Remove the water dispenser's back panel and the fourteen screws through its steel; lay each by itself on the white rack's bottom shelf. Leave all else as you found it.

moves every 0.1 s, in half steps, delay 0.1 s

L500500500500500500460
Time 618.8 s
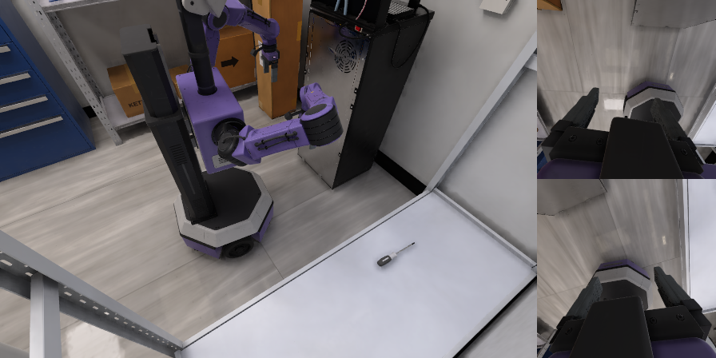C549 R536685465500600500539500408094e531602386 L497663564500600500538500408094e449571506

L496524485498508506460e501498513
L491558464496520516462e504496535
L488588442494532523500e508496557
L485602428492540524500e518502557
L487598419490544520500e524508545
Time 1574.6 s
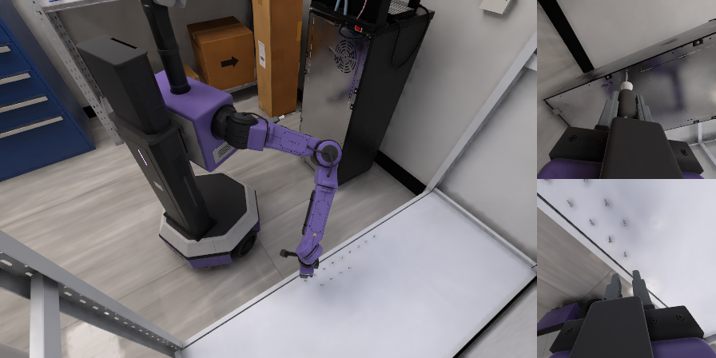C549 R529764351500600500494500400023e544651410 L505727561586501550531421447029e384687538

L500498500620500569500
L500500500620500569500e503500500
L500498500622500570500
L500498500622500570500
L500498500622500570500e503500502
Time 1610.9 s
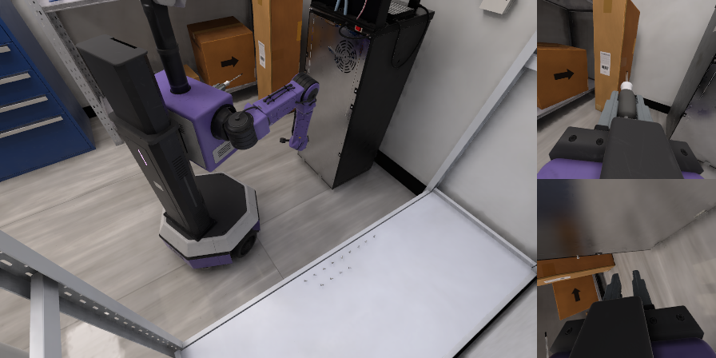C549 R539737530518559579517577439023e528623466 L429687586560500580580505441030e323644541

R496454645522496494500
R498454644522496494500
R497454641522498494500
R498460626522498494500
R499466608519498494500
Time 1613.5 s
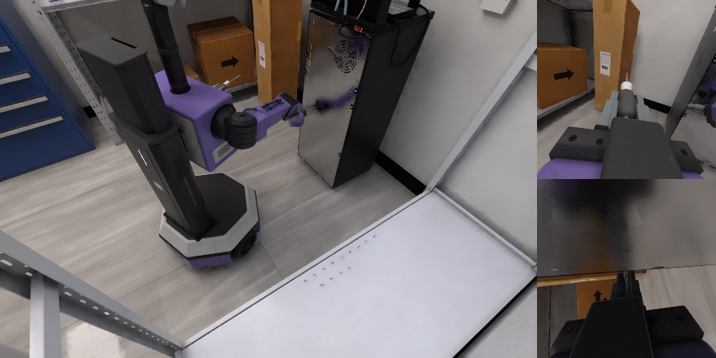C549 R540728585518538591525588459007e512649477 L429687586560500580580505441030e323644541

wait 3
R498500499
R497500498
R495500496
R495500496
hold
R498498499
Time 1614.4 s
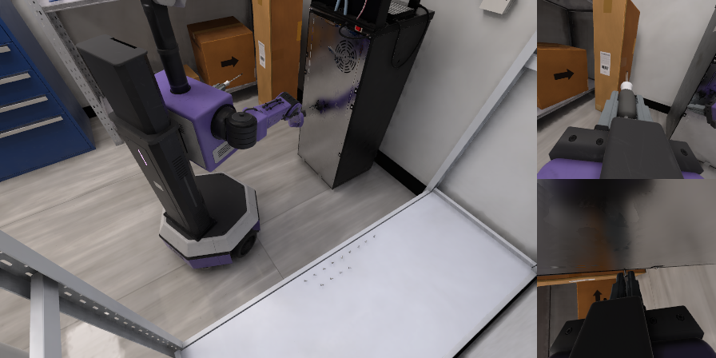C549 R540729584518538591525588459007e513649477 L429687586560500580580505441030e323644541

hold
hold
hold
R487500493
R473500483
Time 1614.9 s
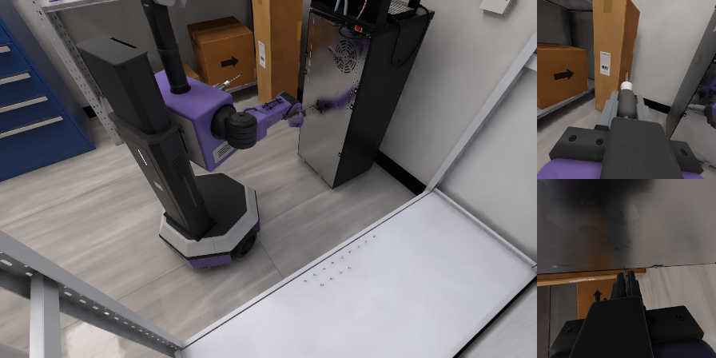C549 R540728584518537591525588459007e513648477 L429687586560500580580505441030e324644541

R456502461
R448508435496500502500
R461518403490502503500
R480528380485502504500e524432490
R499534361481504506500e533440482
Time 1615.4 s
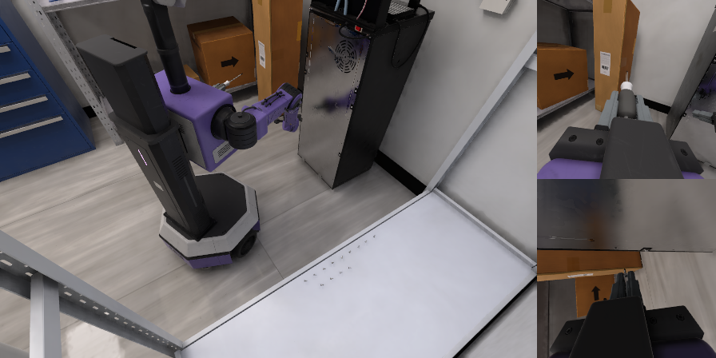C549 R532730573518540590524587456007e515639478 L429687586560500580580505441030e323644541

R504536355478502506500
R509538351478504506500
R507538350478502506500
R507538350480504508500
R507538350480504508500
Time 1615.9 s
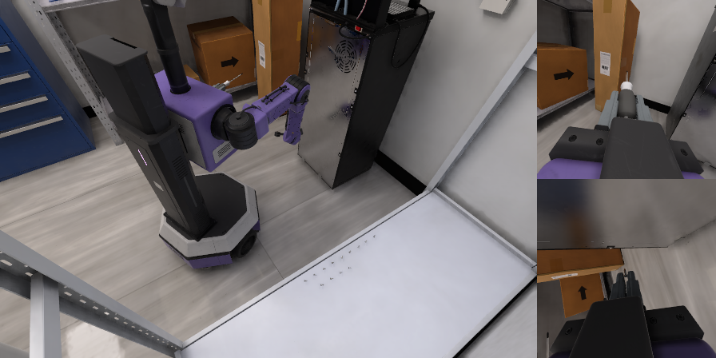C549 R533737544518553583520581444007e521629473 L429687586560500580580505441030e323644541

R509538351480504508500
R507540350478502506500
R507538350478502506500
R508538348478502506500
R507536347480504508500
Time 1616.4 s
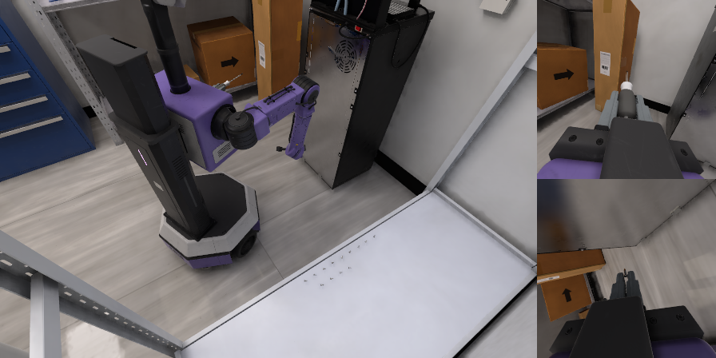C549 R535744515517565574515573433007e528625466 L429687586560500580580505440030e323644541

R505536349480504508500e528502464
R504534347480504508500
R503532349478502506500
R504530347478502506500
R504530347478504506500
